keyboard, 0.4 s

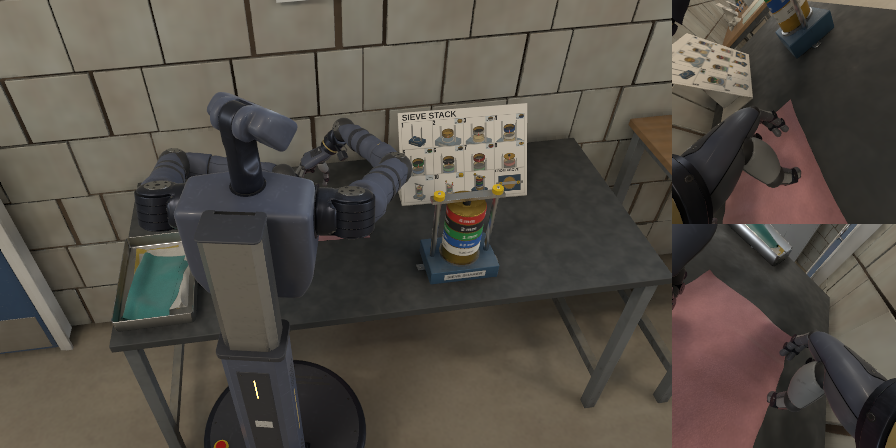R -114 1273 1534, -3 100 -1, -99 -3 -14, 61, tips 15 9 124, 24 85 125, 7 84 126, -10 40 66, -21 39 59. L -76 1273 1339, 2 100 0, -99 2 -15, 60, tips 15 -9 124, 24 -84 126, 6 -84 125, -10 -40 66, -22 -39 59. Base. Camera 1324, -2 69 72, 100 3 0

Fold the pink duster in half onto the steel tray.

R> a3 f25 s1 L> d1 f25 s1
